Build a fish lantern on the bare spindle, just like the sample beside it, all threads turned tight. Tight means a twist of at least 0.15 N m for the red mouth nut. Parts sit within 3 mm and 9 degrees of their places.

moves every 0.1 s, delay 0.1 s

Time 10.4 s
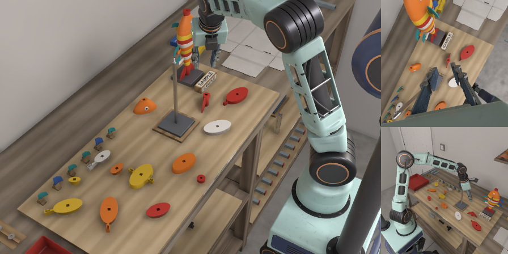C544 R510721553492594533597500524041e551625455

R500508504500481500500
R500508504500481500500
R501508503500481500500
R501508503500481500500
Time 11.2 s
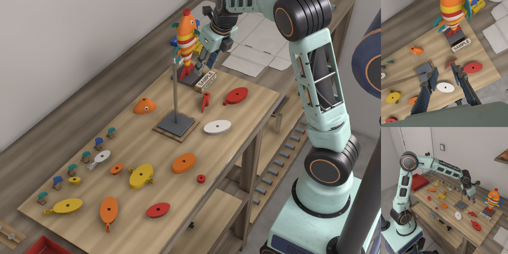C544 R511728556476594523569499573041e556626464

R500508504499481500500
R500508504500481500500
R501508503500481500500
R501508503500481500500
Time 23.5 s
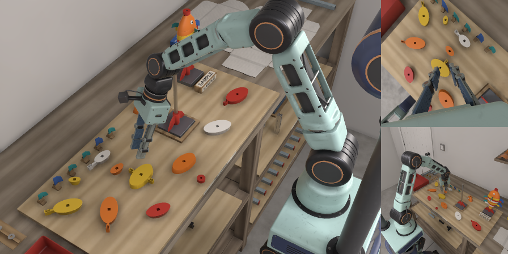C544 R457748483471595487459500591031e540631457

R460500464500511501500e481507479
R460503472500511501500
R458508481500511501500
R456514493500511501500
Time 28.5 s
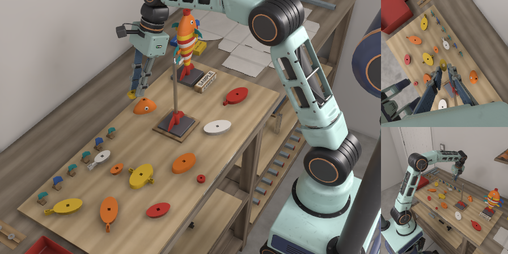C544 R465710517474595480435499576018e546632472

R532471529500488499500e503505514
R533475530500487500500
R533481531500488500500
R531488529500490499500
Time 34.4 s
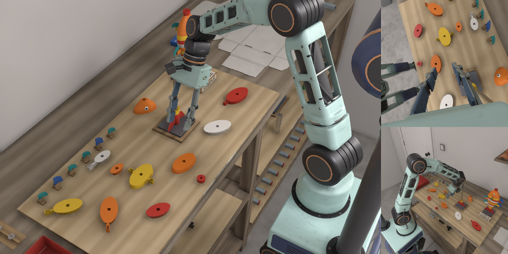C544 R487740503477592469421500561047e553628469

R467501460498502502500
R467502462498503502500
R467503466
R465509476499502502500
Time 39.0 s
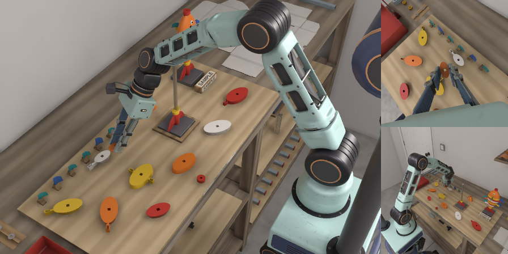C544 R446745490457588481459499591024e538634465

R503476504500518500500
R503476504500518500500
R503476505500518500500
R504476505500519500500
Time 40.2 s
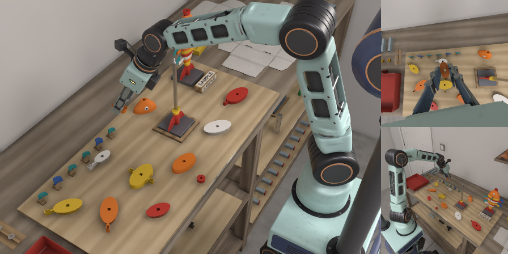C544 R451711497457588521544500590024e556622443

R504477505500519500500
R504476504500519500500
R504476505500519500500
R504478506500519500500e495502491
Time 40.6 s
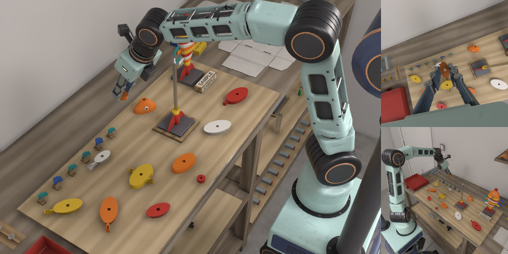C544 R453701498464588532567500575024e556622440

R507482508500519499500e493503491
R509487510500519500500
R512493515500518500500
R515497517500518500500
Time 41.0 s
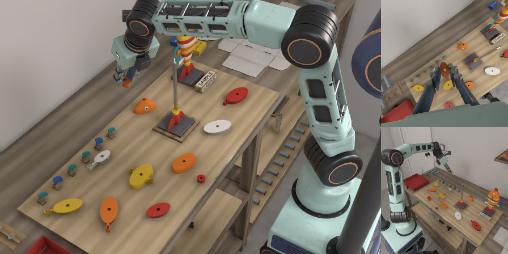C544 R456694502474588540585501553024e554623438

R516500518500518500500
R517501518500519500500
R517501520501519499500
R516501519501519499500
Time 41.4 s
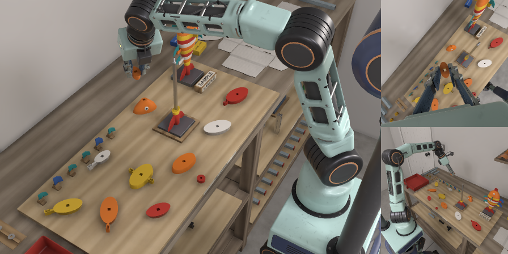C544 R464694510486588545596501527024e550624437

R517501518500518500500
R517501519500518500500
R517501519500518500500
R516501518500519500500
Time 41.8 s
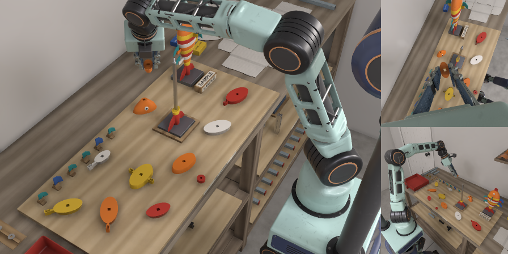C544 R471694518499588547600501500024e545627438

R517500518500519500500
R517501519500518500500
R517501519501518499500
R516501518501518499500
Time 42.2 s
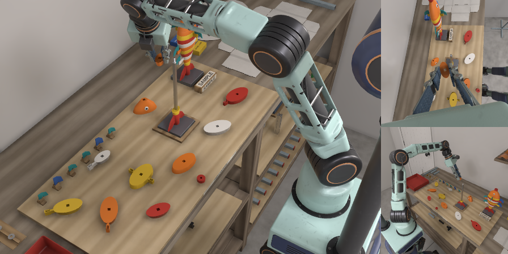C544 R479694526512588546596501472024e538630440

R515500516500517500500
R514500515500515500500
R510501511500511500500
R506501507500506500500
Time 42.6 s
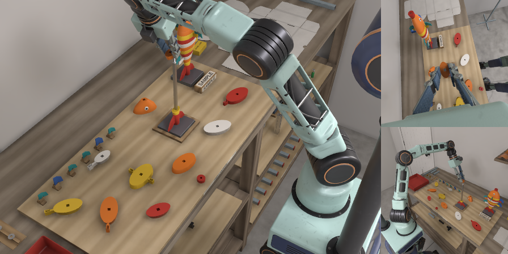C544 R485694533523588542587501450024e532634443

R503500503500503500500
hold
hold
R500501500
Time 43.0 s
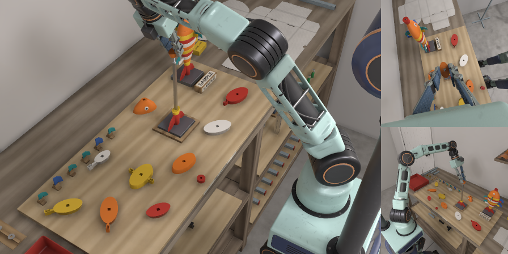C544 R486695534525588540584501447024e532634444

R500503500
R499506500501501500500
R499508499
R500509499
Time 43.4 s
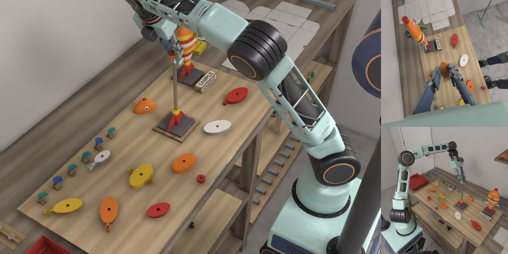C544 R486697534525588541584501446024e531634443

R500511500e495503496
R500514500e494504496
R499517500e496503498
R500523500
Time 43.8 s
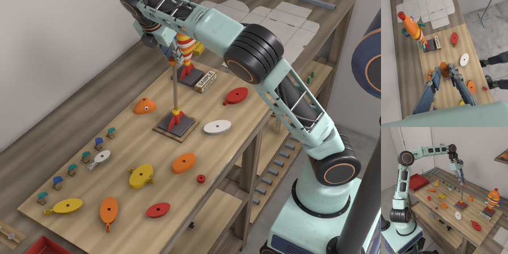C544 R486703534526588541584501446024e529636442

R500529500
R500535500
R500538500
R500540500
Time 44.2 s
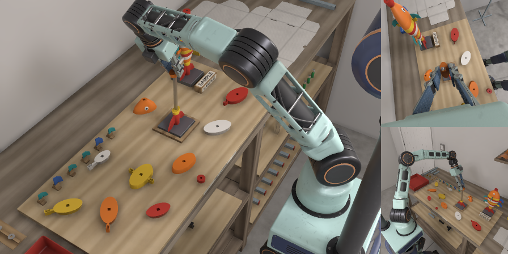C544 R486717534525588541584501446024e526638441

R500540500
R500540500500500500500
R500541500
R500538500
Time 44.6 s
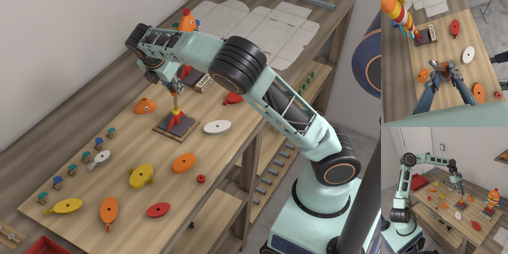C544 R486733534526587541584501446024e522642441

R500532500
R500526500
R500519500
R500510500
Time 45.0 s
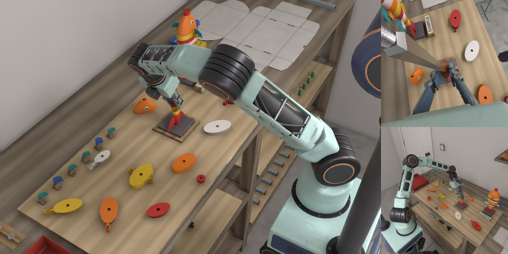C544 R486747534526587541584501446024e516647442

R500504500500500500517
R500501500
hold
hold
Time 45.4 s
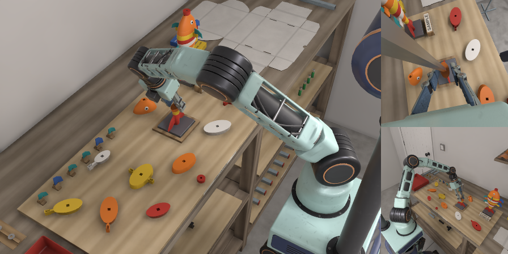C544 R486748534526587541584501446042e516648442

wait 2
R498498497
R496495494
R492490488
R488488483
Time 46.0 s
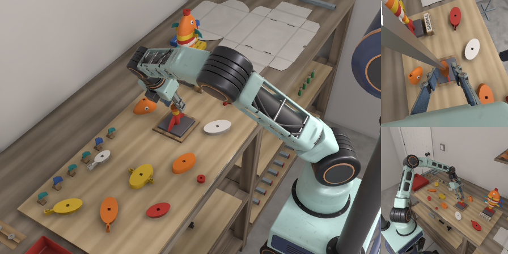C544 R485746532526587541584501446042e517647441

R481490479
R474494477500501500500
R468502476500502500500
R463509476500503500503
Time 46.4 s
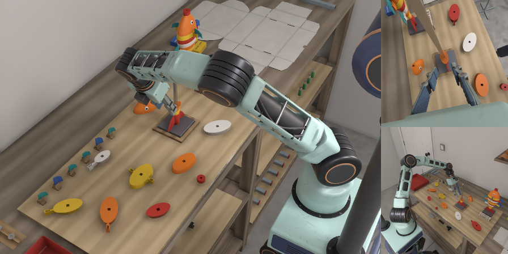C544 R475743523526587541584501445042e514650437

R459514476500503500500
R458516477500503500500
R457517476499503501500
R457517477499503501500
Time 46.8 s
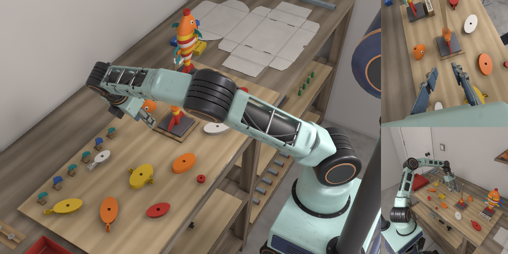C544 R460748514528587540581501442045e507659436

R457516477499503501500
R457516478500503501500
R461514480500503501500
R466513482500503501500
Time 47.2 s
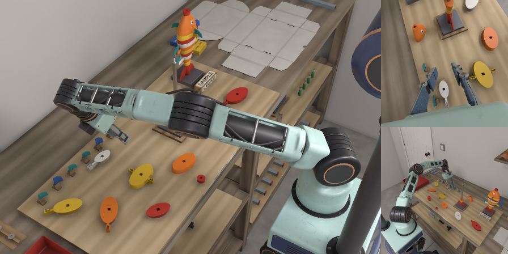C544 R439755503529588538578501437045e497682442

R475509488
R485506493
R493502496
hold
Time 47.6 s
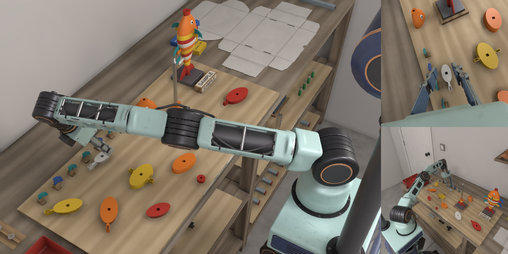C544 R430759498530588537577501436045e494695450

hold
hold
hold
hold
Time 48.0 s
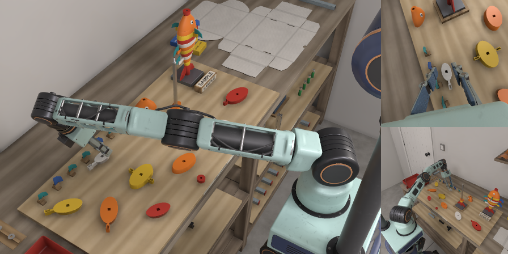C544 R430759498530588537577501436045e494695450

R500503500
R500506500
R500510500
R500512500
R500512500
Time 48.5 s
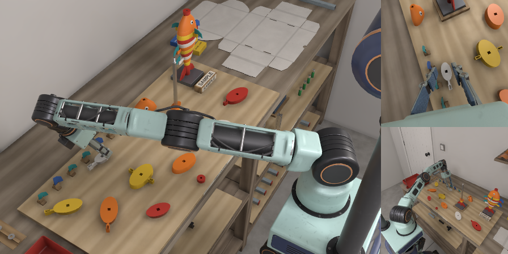C544 R430762498529588537577502436045e494696449

R500511500
R500508500
R500504500
R500501500
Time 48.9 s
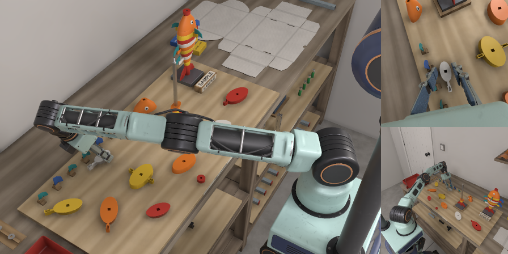C544 R430766498530588537577501436045e494698449

R500500500499500500482
hold
hold
hold
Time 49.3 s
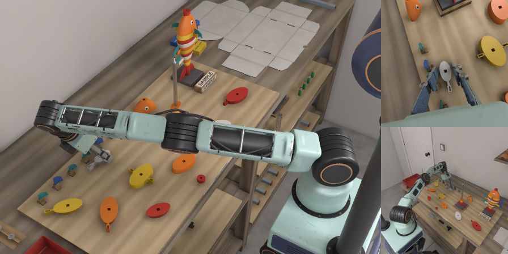C544 R430766498529588536577501436033e494698450

hold
hold
hold
R500496500
R501492500
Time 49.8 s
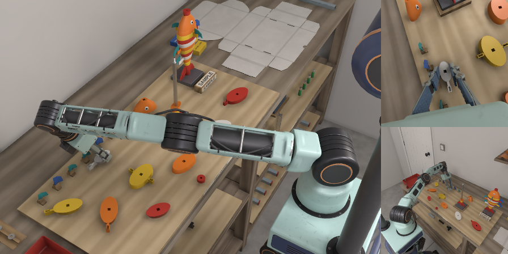C544 R430766498530588536577501436031e494698450

R503484501
R506477503
R512470507
R519466510500499500500
